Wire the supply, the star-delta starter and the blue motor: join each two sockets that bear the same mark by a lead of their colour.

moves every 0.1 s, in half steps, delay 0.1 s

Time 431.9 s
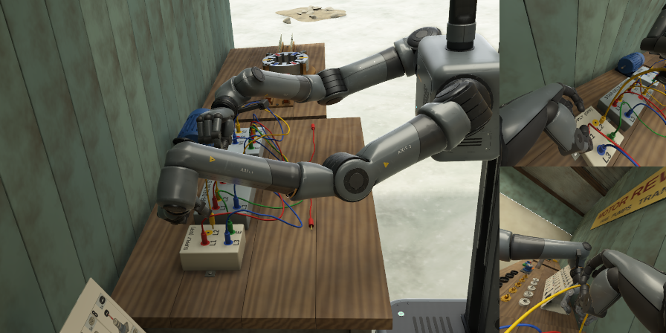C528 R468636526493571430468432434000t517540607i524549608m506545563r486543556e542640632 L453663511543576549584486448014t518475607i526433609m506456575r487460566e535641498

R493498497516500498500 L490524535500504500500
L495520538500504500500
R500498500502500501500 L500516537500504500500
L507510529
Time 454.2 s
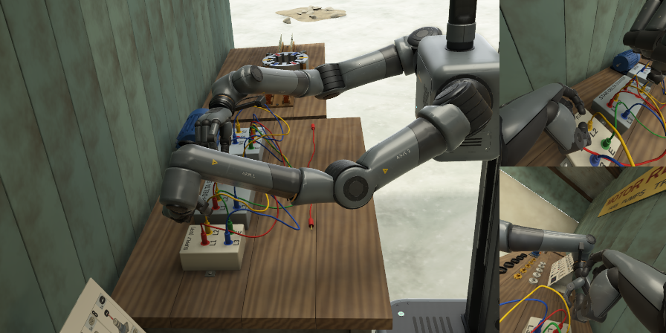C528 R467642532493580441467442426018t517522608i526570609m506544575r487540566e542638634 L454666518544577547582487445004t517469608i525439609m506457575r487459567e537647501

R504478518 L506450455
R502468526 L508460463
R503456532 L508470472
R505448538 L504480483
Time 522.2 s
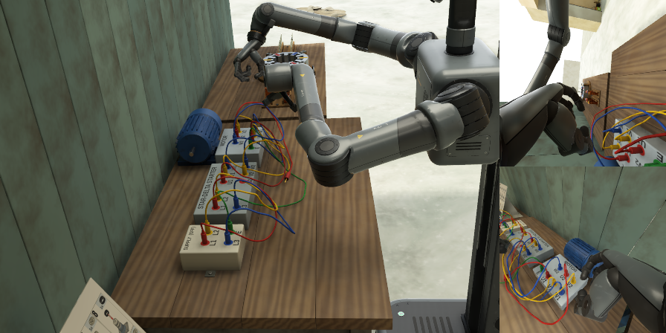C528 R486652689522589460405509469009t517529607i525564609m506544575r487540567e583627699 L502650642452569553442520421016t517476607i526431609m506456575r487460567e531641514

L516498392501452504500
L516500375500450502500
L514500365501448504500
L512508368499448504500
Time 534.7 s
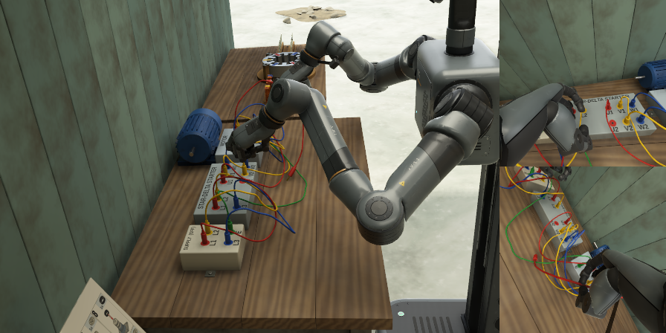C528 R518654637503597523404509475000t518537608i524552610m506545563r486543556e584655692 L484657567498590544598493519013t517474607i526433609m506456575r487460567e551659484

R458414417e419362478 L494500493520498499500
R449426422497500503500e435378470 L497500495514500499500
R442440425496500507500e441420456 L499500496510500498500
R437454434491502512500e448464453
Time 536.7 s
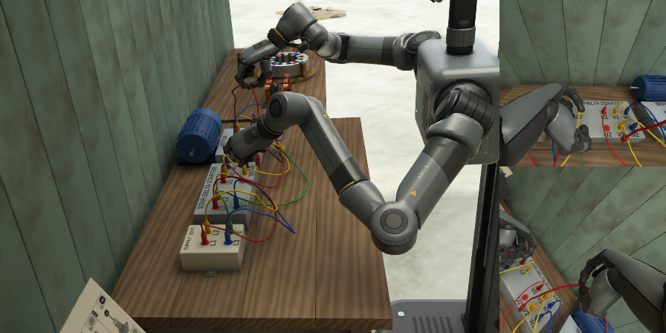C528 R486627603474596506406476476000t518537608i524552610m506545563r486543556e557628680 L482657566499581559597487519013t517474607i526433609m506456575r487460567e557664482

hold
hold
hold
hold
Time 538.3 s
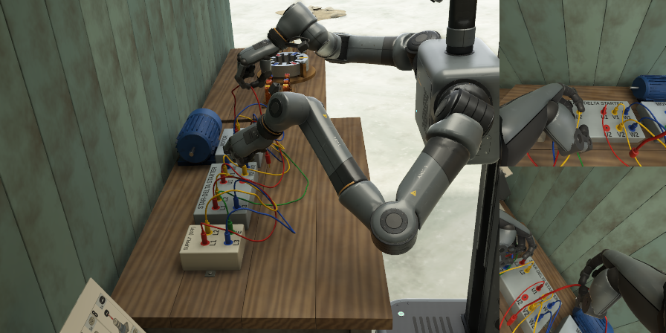C528 R486627603474596506406476476000t518537608i524552610m506545563r486543556e557628680 L482657566499581559597487519013t517474607i526433609m506456575r487460567e557664482

hold
hold
hold
hold
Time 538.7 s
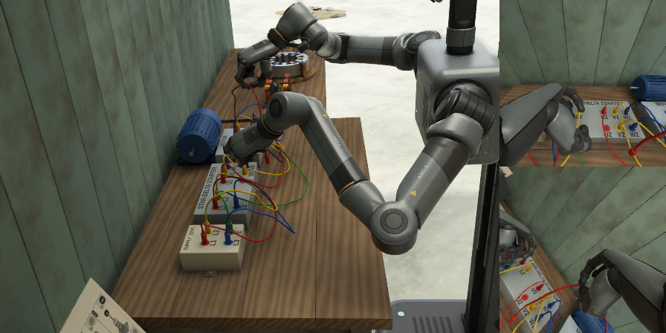C528 R486627603474596506406476476000t518537608i524552610m506545563r486543556e557628680 L482657566499581559597487519013t517474607i526433609m506456575r487460567e557664482

L502502501
L511514512
L520530524502504501500
L525540535502506501500
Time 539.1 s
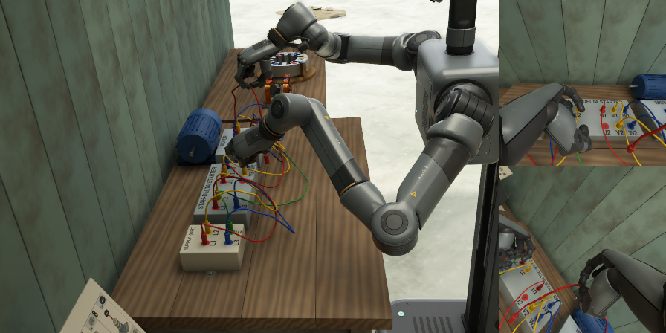C528 R486627603474596506406476476000t518537608i524552610m506545563r486543556e557628680 L485660568499580559598488518013t517474607i526433609m506456575r487460567e558666482

L526546541502506500500
L528548549504506499500
L526546551504506499500
L522538552502506500500
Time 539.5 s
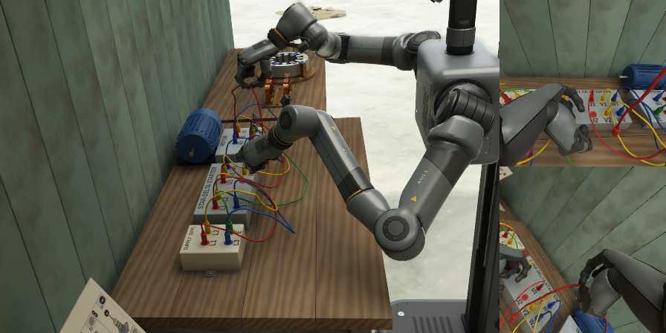C528 R486627603474596506406476476000t518537608i524552610m506545563r486543556e557628680 L490669577502579561598487513013t517474607i526433609m506456575r487460567e560670484

L516530550502506500500
L510522545
L507514539
L505508530
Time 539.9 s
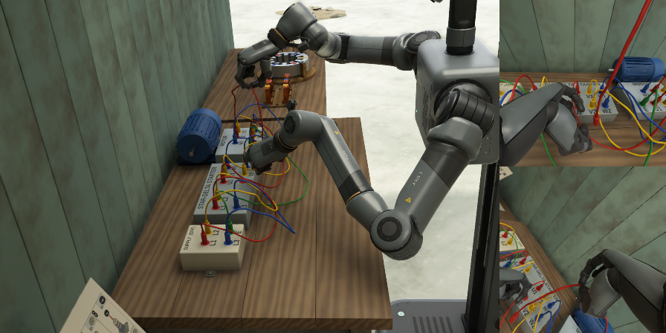C528 R486627603474596506406476476000t518537608i524552610m506545563r486543556e557628680 L493675587504579562599487510013t517474607i526433609m506456575r487460567e560674490

L503506522
L501502512
L499500506
L500500502
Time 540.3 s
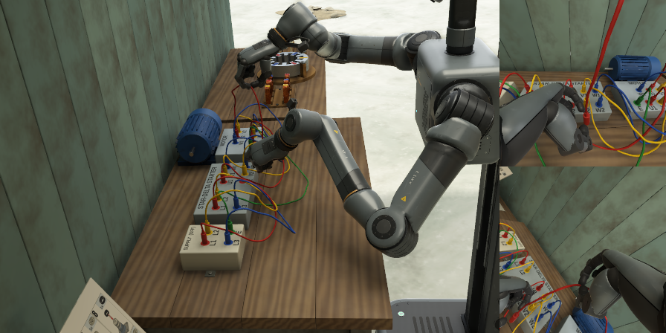C528 R486627603474596506406476476000t518537608i524552610m506545563r486543556e557628680 L494676592504579562599487510013t517474607i526433609m506456575r487460567e559675493

hold
hold
L499500502t500497500i500503500
L495502505t500498500i500502500m500500499r500500499
L495502505t501495499i500504499m500500497r500500498
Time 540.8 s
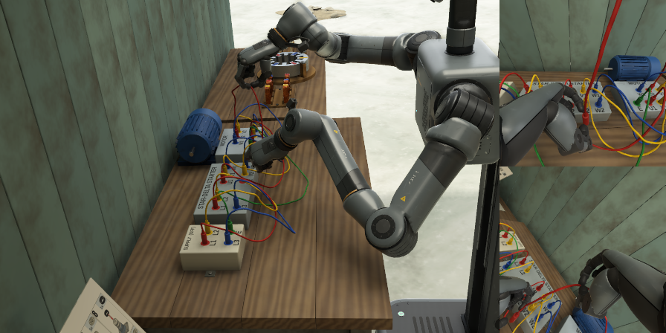C528 R486627603474596506406476476000t518537608i524552610m506545563r486543556e557628680 L493676592504579562599487510011t517473607i526434609m506456575r487460567e558675494

L497502505t500501500i500501500m500500499r500500499
L499500502t501498499i500503499m500500499
Lt500501501i500500501m500500502r500500501
Lt500499500i500502500m500500501
Li500499501
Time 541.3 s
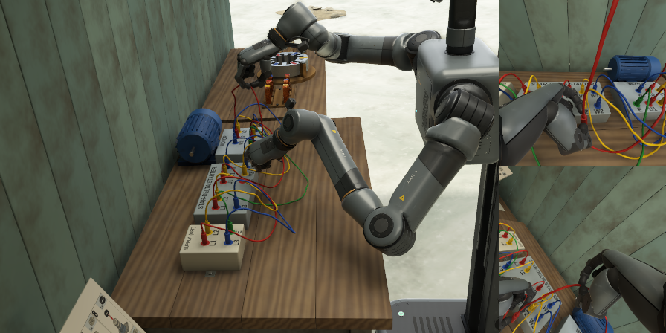C528 R486627603474596506406476476000t518537608i524552610m506545563r486543556e557628680 L493676593504579562599487510008t518471607i525437609m506456575r487460566e558675495

Lt500498500i500502500
Lt500496500i500505500
hold
Lt500497500i500505500
Lt500497500i500505500
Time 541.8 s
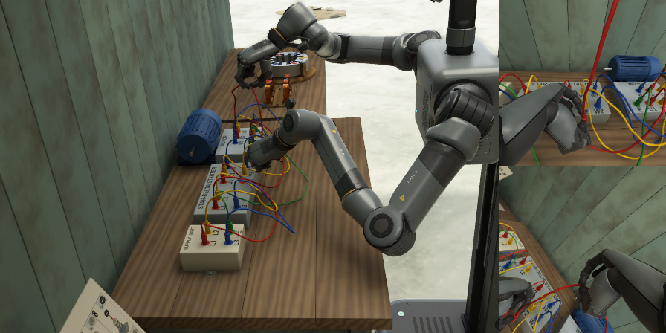C528 R486627603474596506406476476000t518537608i524552610m506545563r486543556e557628680 L493676593504579562599487510002t518468607i525442609m506456575r487460567e558675495

Lt500500499i500502499
Lt501498498i500503497m500500498r500500498
Lt501494497i500505496m500500497r500500497
Lm500500497
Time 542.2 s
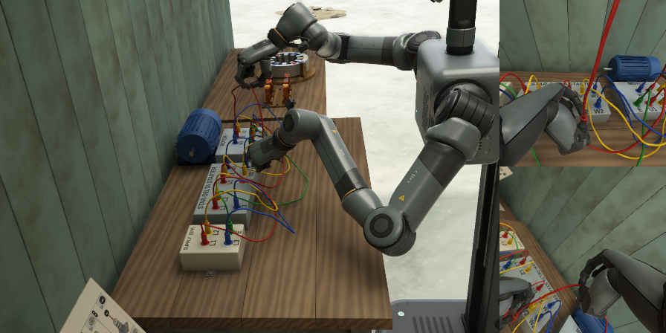C528 R486627603474596506406476476000t518537608i524552610m506545563r486543556e557628680 L493676593504579562599487510001t517468607i525443608m506456574r487460566e558675495

Lt501493498i500507497m500500497r500500497
Lm500500497r500500497
Lt501492497m500500497
Li499508496m500500497r500500497
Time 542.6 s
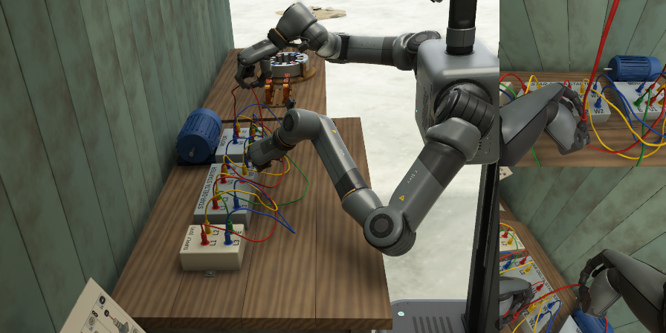C528 R486627603474596506406476476000t518537608i524552610m506545563r486543556e557628680 L493676593504579562599487510001t517467607i525444609m506456570r487460562e558675495

Lm500500497
Lm500500497r500499497
Lm500500497
hold
Lm500499498r500499498
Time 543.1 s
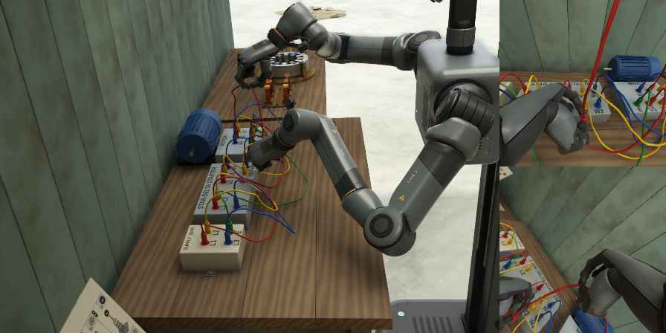C528 R486627603474596506406476476000t518537608i524552610m506545563r486543556e557628680 L493676593504579562599487510000t517467607i525444609m506456565r487459558e558675495

hold
Lt502489496i499511494r500499499
Lt504482491i499517489m500500501r500500501
Lt505476486i498522483
Lm500501500
Lt505475485i498523482m500500499r500499499
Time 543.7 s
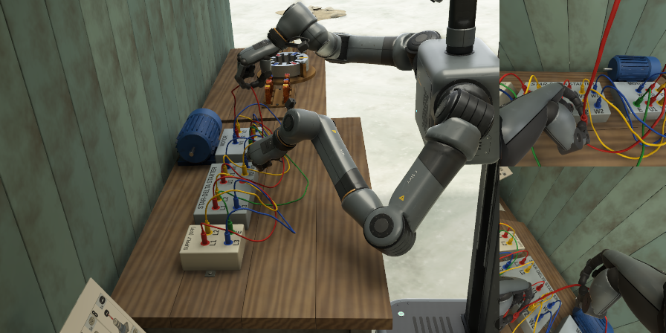C528 R486627603474596506406476476000t518537608i524552610m506545563r486543556e557628680 L493676593504579562599487510000t516466607i525444609m506455564r487458557e558675495

hold
hold
hold
R496496499 L491496496499498502500
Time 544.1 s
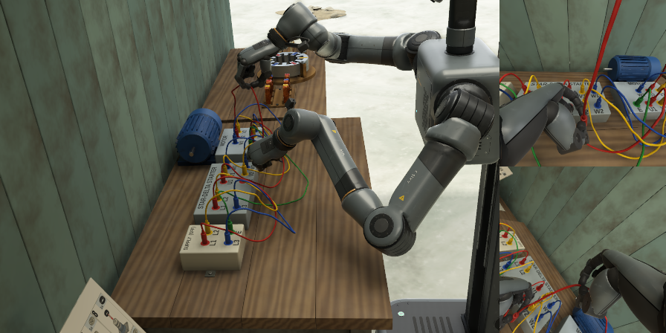C528 R486627603474596506406476476000t518537608i524552610m506545563r486543556e557628680 L493676593504579562599487510000t515466608i525444610m506455564r486457556e558675495

R491494498 L482492494497496503500
R485496499 L473490490496494501500
R479500499 L464490486494492501500t508480488i499521484m500500499
R477504499 L457496483494490501500t507484491i499518487m500499498r500499499
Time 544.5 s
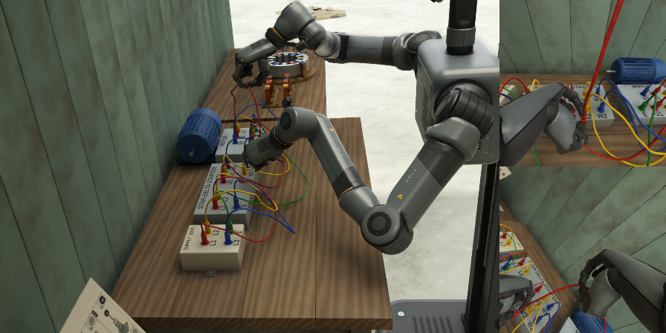C528 R484626603474596506406476475000t518537608i524552610m506545563r486543556e556627679 L489675592502580560598488513000t514465607i525444610m506455564r486457556e556674495

R477510499 L457500483495488503500t507488494i499514491
R479516497 L459508485495490503500i499513491r500500499
R481520498 L466514487495492503500t504488494m500501501r500501500e488490501
R485522499 L475518491494494501500
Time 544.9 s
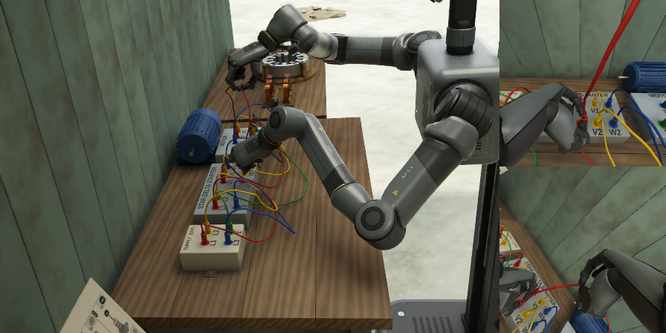C528 R479628603474596506406476475000t518537608i524552610m506545563r486543556e555628677 L479675588496582557597490521001t517466608i525444610m506454562r486456556e553672497

R492522500 L484518493496496501500t502487494i499513492
R498516499 L491512498
R500508500 L498508499
R500504500 L500504500
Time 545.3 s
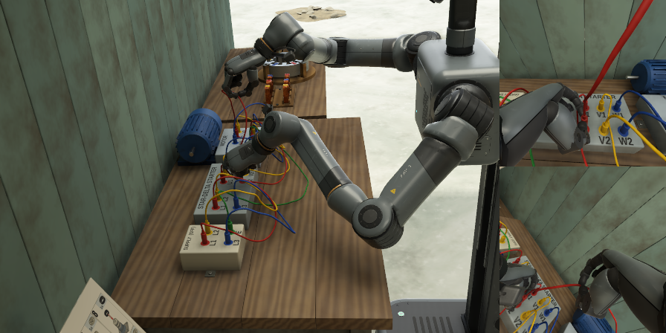C528 R477633603474596506406476476000t518537608i524552610m506545563r486543556e555630677 L475679587493584554597492524000t517466608i525444610m506455563r486457556e552671497

Lt503486493i499514491
Lt503485493
Lt503485492r500500501
Lt503484492i499515490
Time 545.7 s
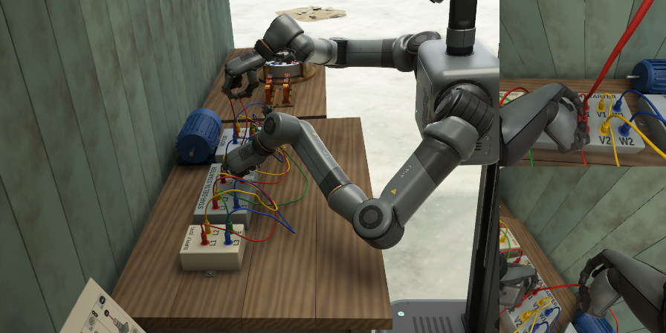C528 R477633603474596506406476476000t518537608i524552610m506545563r486543556e555631677 L475679586493584554597492524000t516466608i525444610m506455563r486457556e552671497

hold
R499504504500496500500 L500502500t504483491i499516489
R499512513500486500500 Li499517489
R497522521500476500500
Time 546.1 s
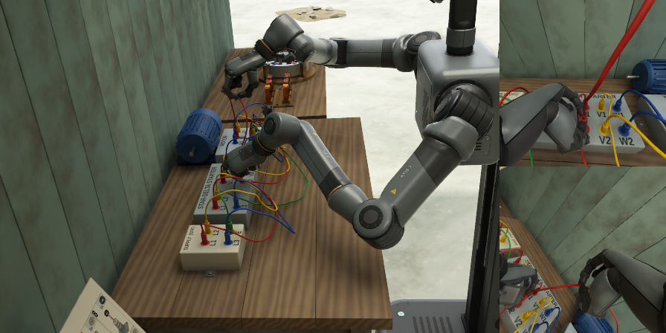C528 R477633603474596505406476474000t518537608i524552610m506545563r486543556e555631677 L475679586493584554597492524000t515466608i525444610m506455563r486457557e552671497

R496526526500472500500 L499504502t505482491i499518488
R495526524500472500500 Lt505481490i499518487
R496524519500474500500 L500502500i499519487
R497518515500482500500 Lt505480489i499519486
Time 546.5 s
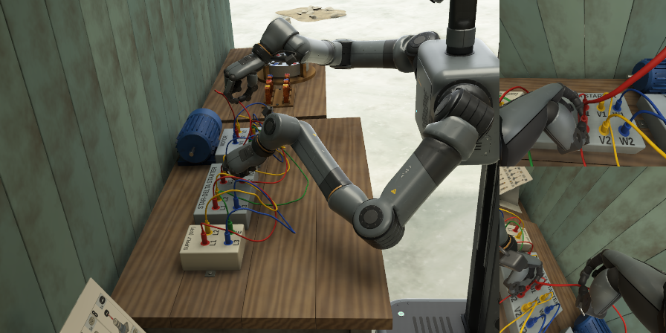C528 R476639607473596500413476456000t518537608i524552610m506545563r486543556e561634683 L475680587493584554597492524000t515466608i525444610m506455563r486457557e552671497

R498508509500492500500 L500502500t505479489
Lt505479488i498520485
hold
Lt506478487i498521484
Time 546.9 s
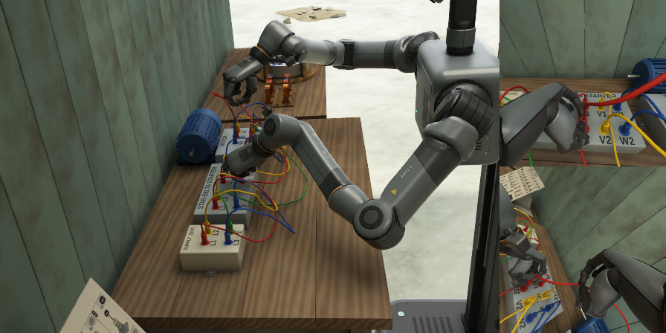C528 R476641609473596498417476449000t518537608i524552610m506545563r486543556e564636685 L475680586493584554597492524000t514466608i525444611m506455563r486457557e552672497

L500500502
R500502500 L500500502501500498500t506480489i498520485
L502500501t506484492i499516489m500499499r500499499
R500504498 L500502502t505486494i499514491m500499500
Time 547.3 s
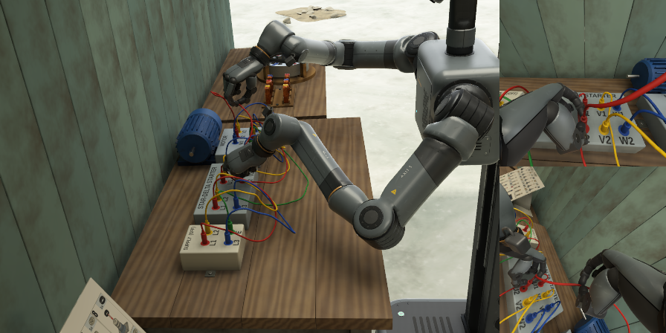C528 R476641609473596498417476449000t518537608i524552610m506545563r486543556e564636685 L475680587494584555597491524000t514466608i525444611m506455563r486457557e552672497

R501504498 L500506500r500500499
R500506500 L500508500m500500501r500501500
L500508500
Lt506484492i499516489
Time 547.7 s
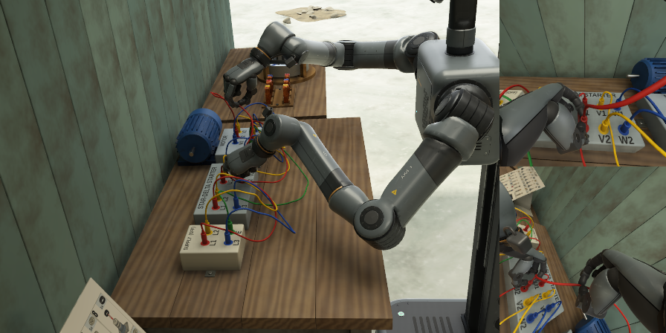C528 R476642609473596498417476449000t518537608i524552610m506545563r486543556e564636685 L475681587494583555597491524000t514466608i525444611m506454563r486457556e553672497

R500502500 Lt506481490i499518487
Lt506479488i498520485
Lt506477486i498522483
Lt507475485i498524481
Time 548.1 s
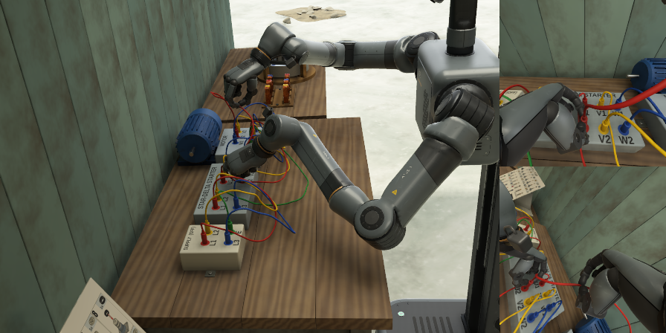C528 R476642609473596498417476449000t518537608i524552610m506545563r486543556e564636685 L475681587494583555597491524000t514466608i525444611m506454563r486457556e553672497

Lt508474484i498525480
R496502501
hold
hold
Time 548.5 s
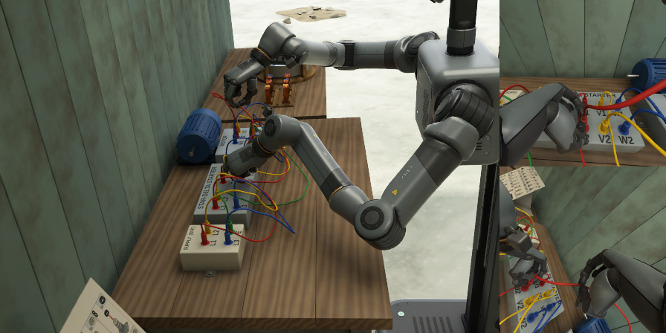C528 R476642609473596498417476449000t518537608i524552610m506545563r486543556e564636685 L475681587494583555597491524000t514466608i525445611m506454563r486457556e553672497

R498500500
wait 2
L500504500
L500500500
L498498500
hold
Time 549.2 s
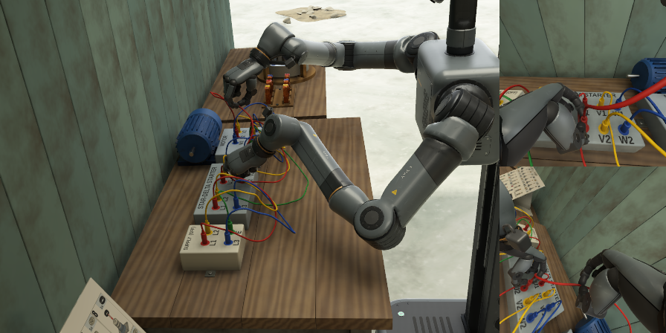C528 R475642609473596498417476449000t518537608i524552610m506545563r486543556e564636685 L476681587494583555597491525000t514466608i525445611m506454563r486457556e553672497

L502498500t507476486i498522482
Lt506480489i498519486m500500498r500499499
L502502500t506485493i499515490
Lm500500499
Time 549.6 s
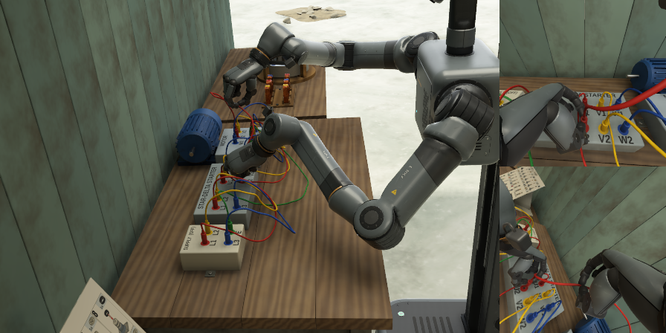C528 R475642609473596498417476449000t518537608i524552610m506545563r486543556e564636685 L476680587494583555597491524000t513466608i525445611m506454563r486457556e552672497

L500506500m500500501r500500501
L500508500
hold
hold
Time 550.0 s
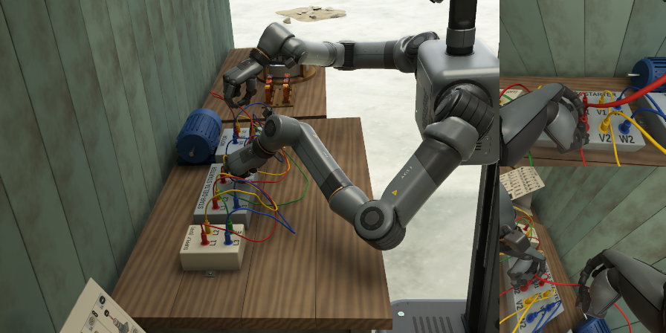C528 R475642609473596498417476449000t518537608i524552610m506545563r486543556e564636685 L476681587494583555597491524000t514466609i525445611m506454562r486456556e553672497

hold
hold
R500502500 L498506500
R500504500 L498510500
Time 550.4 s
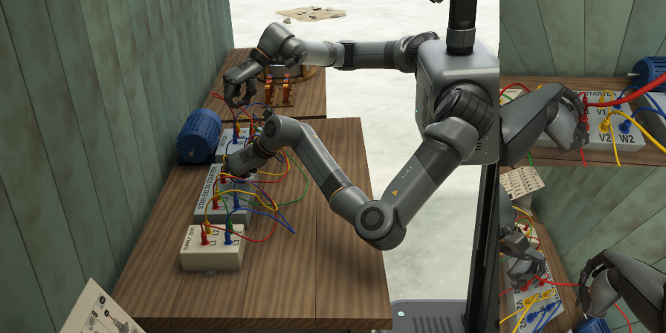C528 R475642609473596498417476449000t518537608i524552610m506545563r486543556e564636685 L476681587494583555597491524000t515466609i525445611m506454563r486456556e553672497

R500506500 L498512500t505484491i499516489
R498508500 L498516500t505481490i499518487
R498508500 L498518500t505479488i498520485
R498508500 L500518500t506477486i499522483
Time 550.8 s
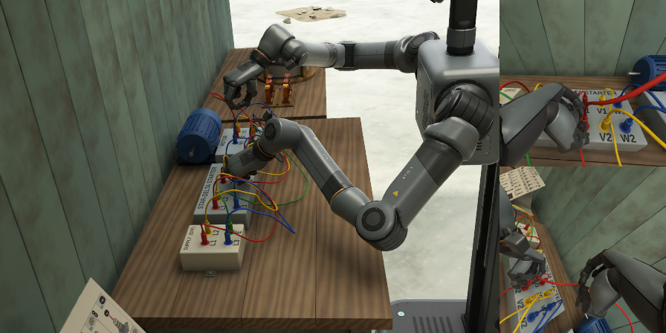C528 R475644609473596498417476449000t518537608i524552610m506545563r486543556e564637685 L475683587494583555597491524000t515466609i525445611m506454563r486456556e554673497

Lt506475484i498523481
Lt507473482i498525479
hold
hold
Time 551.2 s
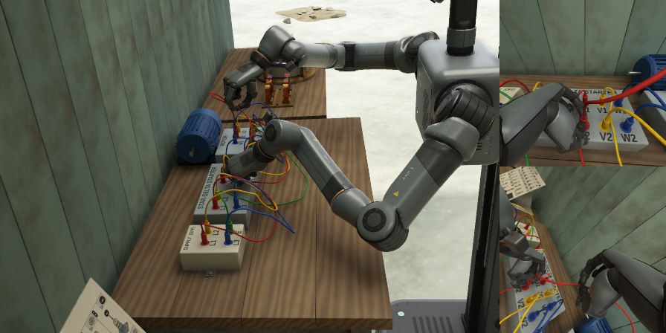C528 R475644609473596498417476449000t518537608i524552610m506545563r486543556e564637685 L475684587493583555597491524000t513466609i525445611m506454563r486456556e554673497

hold
L500516500
L500520500
L500524500
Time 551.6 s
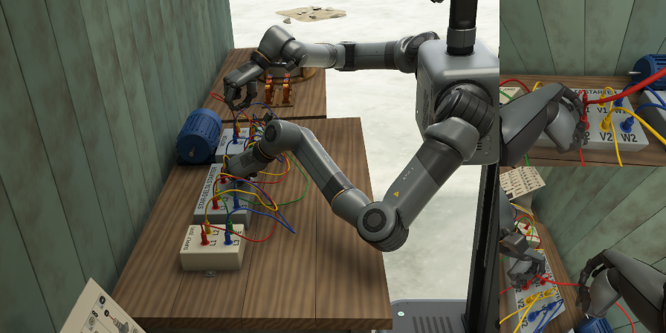C528 R476644609473596498417476449000t518537608i524552610m506545563r486543556e564637685 L475684587493583555597492524000t513466609i525445611m506454563r486456556e554673497

L500526500
L500524500
L500524500
hold
hold
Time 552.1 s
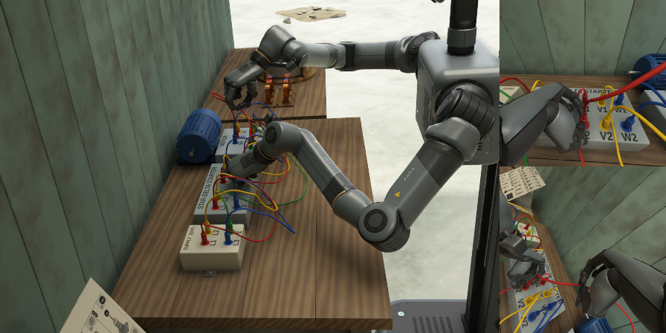C528 R476644609473596498417476449000t518537608i524552610m506545563r486543556e564637685 L475685587493583555597492524000t513466609i525445611m506454563r486456556e555674497

L500512500
L498502500
L498498500
hold
L500496500
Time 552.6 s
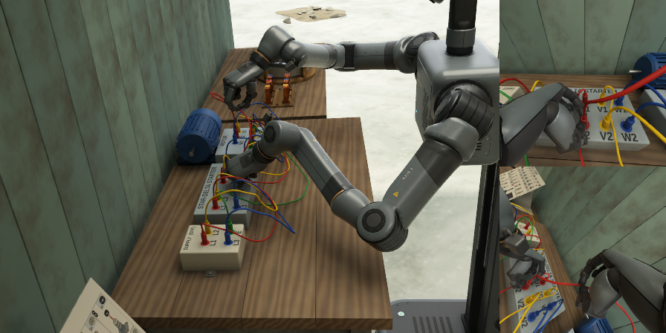C528 R475644609473596498417476449000t518537608i524552610m506545563r486543556e564637685 L475685587494583555596491524000t513466609i525445611m506454563r486456556e554674497

hold
hold
L500498500t508475484i498523481m500501502r500501501
L500500500t506486492i499511490m500501505r500502504
Lt505500497i500497496m500502508r500503509
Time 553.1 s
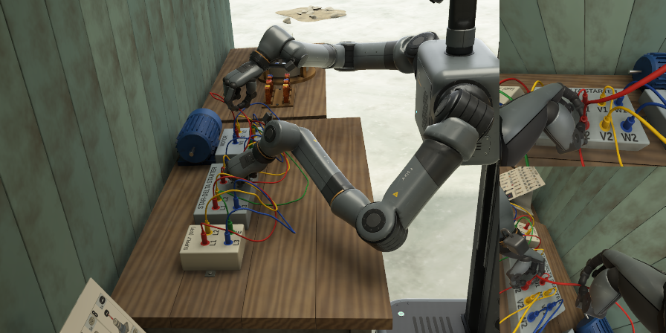C528 R475644609473596498417476449000t518537608i524552610m506545563r486543556e564637685 L475685587494583555596491525000t513466609i525445611m506455564r486457557e554674497

Lt505505499i501491498m500500506r500501507
Lt505506499i501491499m500500506r500500506
Lt503506500i501491500m500500505r500500503
Lt501503500r500501502
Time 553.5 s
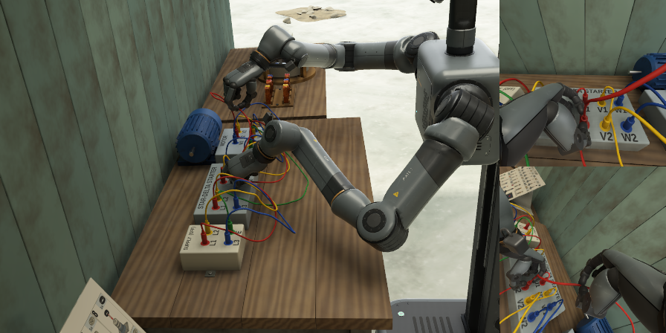C528 R475644609473596498417476449000t518537608i524552610m506545563r486543556e564637685 L475685587494583555597491525007t518470607i525437609m506456572r487459565e554674497

Lt499500500
hold
Li500500501
hold
Li500501501
L498502500
Li500501500
L499502502500500500500i500501500
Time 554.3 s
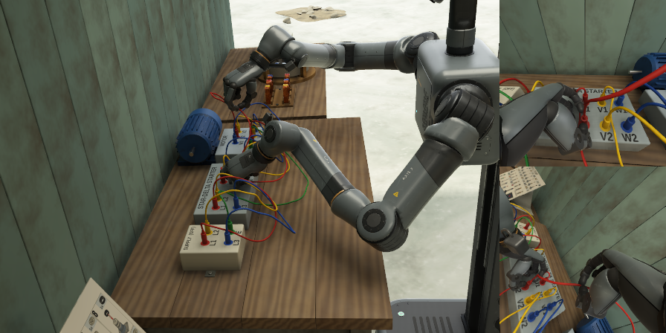C528 R475644609473596498417476449000t518537608i524552610m506545563r486543556e564637685 L475685587494583555596491525009t517471607i526435609m506456575r487460567e554674497

Li500501500
L500500500i500501500
hold
L500498500
R502502501 L500492502
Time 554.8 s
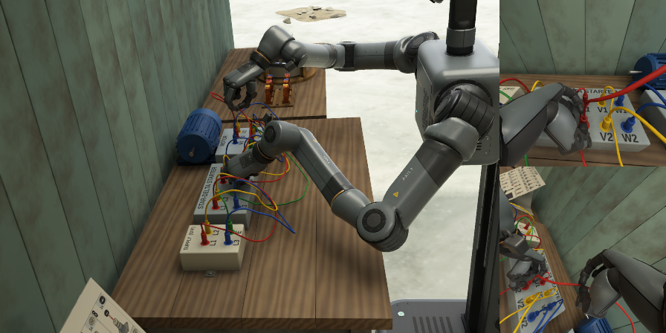C528 R475644609473596498417476449000t518537608i524552610m506545563r486543556e564637685 L475685587494583555596491525008t517471607i525436609m506456575r487460567e554674497

R504502501 L500480500
R505504503 L501466498
R508506506 L503450493e484480493
R512508507 L505436486e483474490
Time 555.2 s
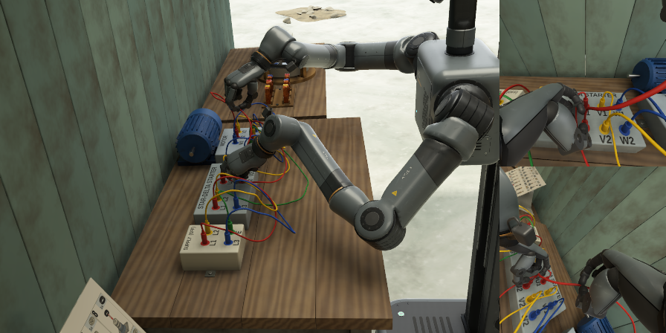C528 R476645610473596498417476449000t518537608i524552610m506545563r486543556e565637686 L475679586494583555596491525008t517471607i525437609m506456575r487460567e553673497

R516510507 L507426478e485474487
R516512509 L510416471
R517514510 L514410464
R519514510 L516408455
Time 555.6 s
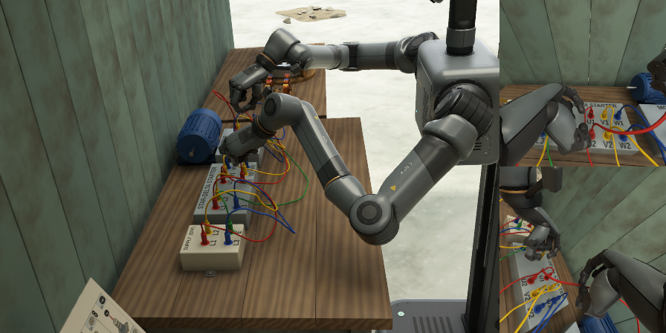C528 R479648612473596498417476449000t518537608i524552610m506545563r486543556e568639688 L477662581494583555596491525008t517471607i525436609m506456575r487460567e549667495

R521514510e523500517 L519414450
R521514510e523498517 L521420448
R521514510 L520432446
R519514510 L519448448
